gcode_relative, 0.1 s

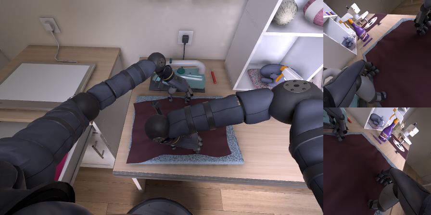R 388 2 777, 0 1 -100, 48 -88 -1, 61, tips 15 8 124, 21 84 125, 4 84 124, -13 84 122, -27 86 109. L 609 65 777, 0 1 -100, -18 98 1, 59, tips 15 -11 125, 21 -85 126, 4 -85 125, -13 -83 122, -27 -85 110. Base. Head 15 52. Camera 121 19 1335, 59 16 -79, 26 -97 0

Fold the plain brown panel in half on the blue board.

T1 G91 G1 X0.0 Y0.0 Z0.0 A0.0 B0.0 C0.0 S56.8
T1 M100 (thumb) 0.0 1.8 0.0
T1 M100 (index) 0.0 -1.2 0.0
T1 M100 (ring) 0.0 -1.0 0.0
T1 M100 (little) 0.0 -1.8 0.3
T2 G91 G1 X0.3 Y0.5 Z0.0 A0.0 B0.0 C0.0 S46.8
T2 M100 (thumb) 0.5 -5.1 -0.5
T2 M100 (index) 0.1 3.2 0.0
T2 M100 (middle) 0.0 1.6 0.0
